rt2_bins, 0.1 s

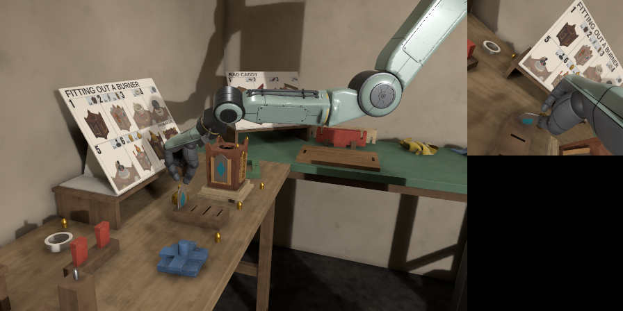R 758 84 119, 7 -19 -98, 97 -23 11, 2, tips 20 41 148, 22 71 149, 8 53 89, -13 48 79. Base. Camera 442 909 455, 19 -94 -30, -98 -21 2

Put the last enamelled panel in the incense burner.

0 128 128 125 128 128 128 255 128 133 127 128 124 127 127 128 127 128 128 126 128 128 128
